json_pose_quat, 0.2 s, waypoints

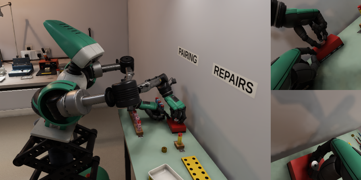R 627 -96 849, 0 -2 -100, 70 -72 2, 19, tips 16 27 124, 24 57 126, 6 64 125, -10 40 66, -21 39 59. L 534 -41 814, 40 -3 -91, -91 3 -41, 0, tips 33 -78 95, 29 -111 121, 5 -40 64, -10 -38 59, -22 -38 54. Base. Camera 368 -998 1402, 5 92 -39, 100 -5 -1
{"right": {"position": [0.627, -0.096, 0.849], "rotation": [0.011, 0.927, 0.376, -0.005], "gripper": 0.019, "thumb": [0.016, 0.027, 0.124], "index": [0.024, 0.057, 0.126], "middle": [0.006, 0.064, 0.125], "ring": [-0.010, 0.040, 0.066], "little": [-0.021, 0.039, 0.059]}, "left": {"position": [0.534, -0.041, 0.814], "rotation": [0.138, -0.679, 0.704, -0.155], "gripper": 0.000, "thumb": [0.033, -0.078, 0.095], "index": [0.029, -0.111, 0.121], "middle": [0.005, -0.040, 0.064], "ring": [-0.010, -0.038, 0.059], "little": [-0.022, -0.038, 0.054]}, "base": [0.000, 0.000, 0.000]}

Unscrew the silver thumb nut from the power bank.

{"right": {"position": [0.627, -0.096, 0.847], "rotation": [0.007, 0.813, 0.582, -0.006], "gripper": 0.000, "thumb": [0.017, 0.045, 0.119], "index": [0.022, 0.051, 0.123], "middle": [0.006, 0.055, 0.122], "ring": [-0.010, 0.040, 0.063], "little": [-0.021, 0.039, 0.056]}, "left": {"position": [0.533, -0.041, 0.808], "rotation": [0.132, -0.680, 0.707, -0.143], "index": [0.028, -0.098, 0.125], "middle": [0.005, -0.041, 0.064], "ring": [-0.010, -0.037, 0.059]}}
